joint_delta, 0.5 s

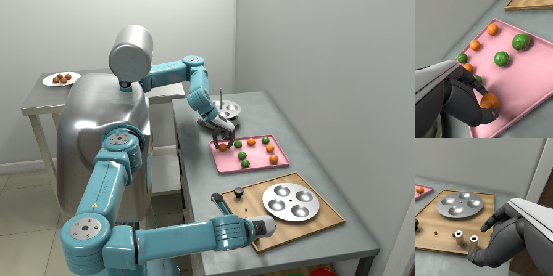R joints 104 106 -95 112 125 -46 2, 430 -407 80, 0 62 -79, 100 0 0, 26, tips 15 18 124, 15 75 126, 6 43 75. L joints 101 31 -92 130 54 -93 98, 447 78 26, -9 0 -100, -100 0 9, 16, tips 15 -25 124, 15 -68 125, 6 -44 70. Torso joints 195. Base. Camera 211 -1045 793, 13 83 -54, 99 -16 -2

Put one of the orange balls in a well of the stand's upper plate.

R500500500500499500501501t500500500i500500500m500500500 L559584574495598499396485t500493499i500507499m500500495
